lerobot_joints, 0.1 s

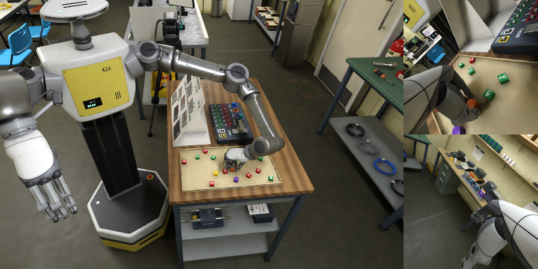R joints 79 66 -37 102 -107 99 -133, 606 -222 423, 0 0 -100, 100 0 0, 104, tips 9 -10 133, 25 112 135, 7 113 135, -11 113 131. L joints 59 62 -80 62 -61 93 39, 545 388 25, 0 0 -100, 84 54 0, 11, tips 15 -31 134, 16 -69 135, 7 -47 80, -11 -44 71. Torso joints 786. Base. Camera 1033 -152 899, -59 43 -69, 57 82 3
{"right_j1.pos": 79.4, "right_j2.pos": 65.8, "right_j3.pos": -36.8, "right_j4.pos": 101.7, "right_j5.pos": -106.7, "right_j6.pos": 98.5, "right_j7.pos": -132.7, "right_grip.pos": 100, "right_thumb_x.pos": 8.8, "right_thumb_y.pos": -10.0, "right_thumb_z.pos": 133.1, "right_index_x.pos": 24.9, "right_index_y.pos": 112.2, "right_index_z.pos": 134.9, "right_middle_x.pos": 6.5, "right_middle_y.pos": 112.7, "right_middle_z.pos": 135.3, "right_ring_x.pos": -11.4, "right_ring_y.pos": 113.1, "right_ring_z.pos": 131.3, "left_j1.pos": 58.6, "left_j2.pos": 62.3, "left_j3.pos": -79.9, "left_j4.pos": 62.4, "left_j5.pos": -61.4, "left_j6.pos": 93.0, "left_j7.pos": 38.5, "left_grip.pos": 10, "left_thumb_x.pos": 15.4, "left_thumb_y.pos": -31.4, "left_thumb_z.pos": 134.0, "left_index_x.pos": 16.4, "left_index_y.pos": -69.5, "left_index_z.pos": 135.4, "left_middle_x.pos": 6.8, "left_middle_y.pos": -47.0, "left_middle_z.pos": 80.1, "left_ring_x.pos": -10.7, "left_ring_y.pos": -43.9, "left_ring_z.pos": 70.8, "t1.pos": 786.0, "forward.pos": 0.0, "left.pos": 0.0, "turn_left.pos": 0.0}

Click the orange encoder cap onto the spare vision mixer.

{"right_j1.pos": 79.4, "right_j2.pos": 65.8, "right_j3.pos": -36.8, "right_j4.pos": 101.7, "right_j5.pos": -106.7, "right_j6.pos": 98.5, "right_j7.pos": -132.7, "right_grip.pos": 100, "right_thumb_x.pos": 8.8, "right_thumb_y.pos": -9.9, "right_thumb_z.pos": 133.1, "right_index_x.pos": 24.9, "right_index_y.pos": 112.2, "right_index_z.pos": 134.9, "right_middle_x.pos": 6.5, "right_middle_y.pos": 112.7, "right_middle_z.pos": 135.4, "right_ring_x.pos": -11.4, "right_ring_y.pos": 113.0, "right_ring_z.pos": 131.4, "left_j1.pos": 58.6, "left_j2.pos": 62.3, "left_j3.pos": -79.9, "left_j4.pos": 62.5, "left_j5.pos": -61.4, "left_j6.pos": 92.9, "left_j7.pos": 38.5, "left_grip.pos": 6, "left_thumb_x.pos": 15.4, "left_thumb_y.pos": -34.4, "left_thumb_z.pos": 134.0, "left_index_x.pos": 16.4, "left_index_y.pos": -64.5, "left_index_z.pos": 135.4, "left_middle_x.pos": 6.6, "left_middle_y.pos": -47.3, "left_middle_z.pos": 79.4, "left_ring_x.pos": -10.7, "left_ring_y.pos": -44.0, "left_ring_z.pos": 70.6, "t1.pos": 786.0, "forward.pos": 0.0, "left.pos": 0.1, "turn_left.pos": 0.0}
